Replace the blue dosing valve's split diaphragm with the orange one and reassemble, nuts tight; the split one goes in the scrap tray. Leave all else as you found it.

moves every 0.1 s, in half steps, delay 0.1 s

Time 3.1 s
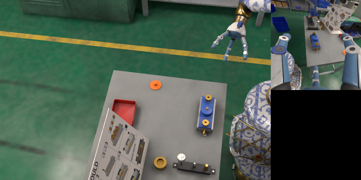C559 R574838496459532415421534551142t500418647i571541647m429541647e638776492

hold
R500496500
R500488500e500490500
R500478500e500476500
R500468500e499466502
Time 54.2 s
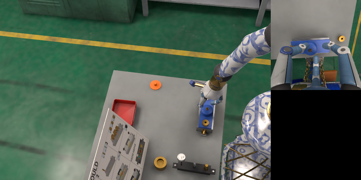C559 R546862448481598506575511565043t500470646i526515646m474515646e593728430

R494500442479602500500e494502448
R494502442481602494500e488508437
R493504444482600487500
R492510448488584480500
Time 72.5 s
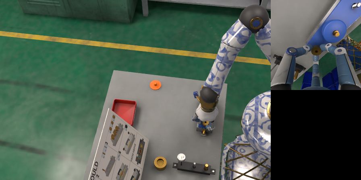C559 R545872428500600500600500494023t500482646i518511646m483509646e581745462

Rt500507497i491495496m508498497
Rt500502499i497498499m503499499
Rt500499500i501500500m499500500
R502498501500506500500t500499500i501501500m499501500
R502496501500520500500t500499500i502501500m499502500
R502494501501538498500t500498500i502502500m498502500
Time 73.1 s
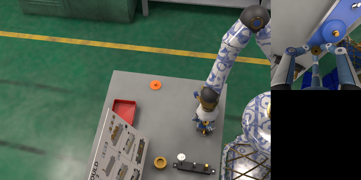C559 R545872428499600500600501493027t500479647i520511646m482509646e581745462

R500494500501562498500t500494500i505503500m495503500
R498494499500584500500t500491499i506503500m494504500
R497496500500600500500i504502500m495503500
R499496502500606500500t500497500
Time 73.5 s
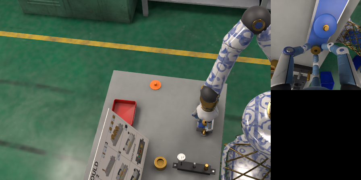C559 R545871428500600500588500453037t500473647i524514646m478512646e581742458

R499498502500608500500m498501500
R499498502503610500500
R497500503503610500500
R497500503500610500500
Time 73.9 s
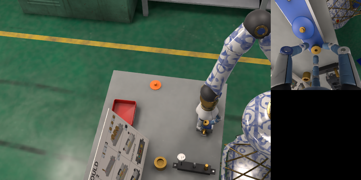C559 R544870428500600500528500404043t500470647i525515646m475514646e581738450

R500500503500610500500
R502498501501610498500
R502498501501608498500
R502500501502610501500
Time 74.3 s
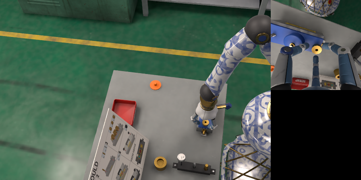C559 R544870429500600500450500413043t500470647i525515646m474515646e581736442

R503500503502610501500
R502500501501608498500
R502500501501608498500
R502500501502610501500
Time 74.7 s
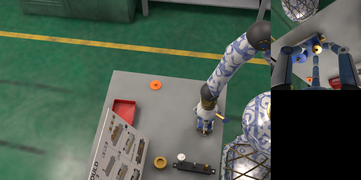C559 R545870429500600500403500476043t500470647i525515646m474515646e580735435

R503498500502610501500
R503498500502608501500
R503500500501608498500
R504500498501610498500m498500501
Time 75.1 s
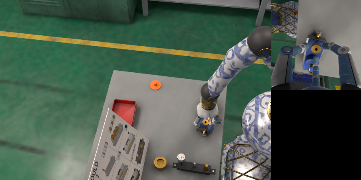C559 R545870429500600500416500554043t500470647i525515646m476515646e580734429

R501500498502610501500
R500500497502608501500
R501500498502610501500
R501500498502610501500e499502473
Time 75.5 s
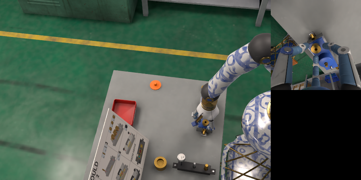C559 R545870429500600500480500598043t500470647i525515646m474515647e580735422

R500500497503608500500
R500500497501608498500
R497500497502610501500
R498500499502610501500
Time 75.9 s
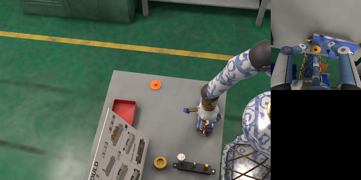C559 R545871428500600500557500582044t500470647i525515646m474515647e580735415

R498502499502610501500
R498504499503608500500
R497502500501604498500
R497502500502596501500
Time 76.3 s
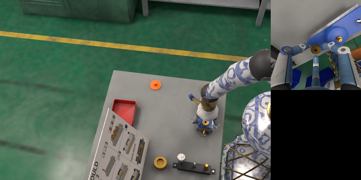C559 R545871428500600500599500515043t500470647i525515646m474515647e579737407

R499506502502574501500
R500508500500550500500
R500504500500524500500
hold
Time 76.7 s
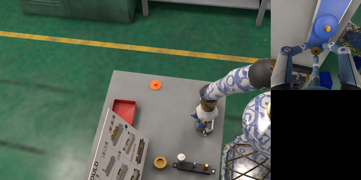C559 R544872428500600500592500461043t500470647i525515646m474515647e578740402

R500500500500500500500
R500500500
Rt500503500i499499501m503499500
Rt500505500i497498501m505498500
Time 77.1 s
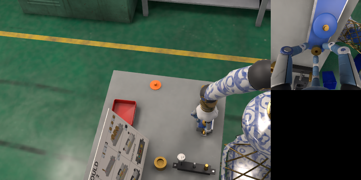C559 R544872428500600500591500457043t500470647i525515646m474515647e578740402

Rt500505500i496498500m505497500
Rt500505500i495497500m505497500
Rt500505500i495497500m505497500
Rt500505500i496497500m505497500
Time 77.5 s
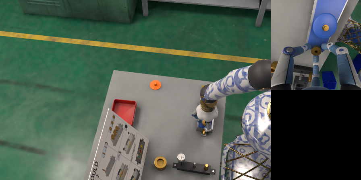C559 R544872428500600500591500458033t500476647i522513647m479512647e578740402

Rt500505500i495497500m505497500
Rt500501500i499500500m505497500
Rt500503499i495497498m504497498
Rt500507496i491495495m508495495
R500502500500496500500
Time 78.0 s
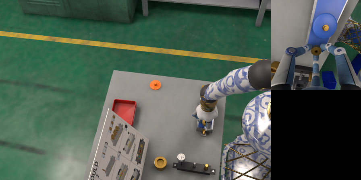C559 R544872428500600500591500458026t500479647i520511647m483510648e578740402

R500500500500478500500t500507497i491495496
R501500498500454500500t500506498
R501500498500426500500i492495497
R503500500498404499500t500507497i492494496m509496496
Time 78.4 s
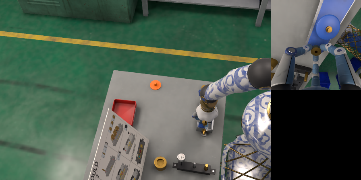C559 R544872428500600500596500473025t500480646i518511646m483509646e578740403

R503500500498390499500t500508497i491494496m510496496
R503500500498388499500t500509496i490493495m511496495
R504500501497386500500m511495495e502490547
R503500503497386500500i489493495
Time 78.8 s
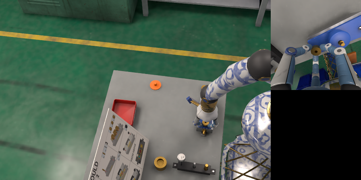C559 R545872428500600500593500537024t500480647i518511646m483509646e578738410

R503498503498386499500
R503498503498386499500i489494495
R503500503498386499500
R502500504498388499500
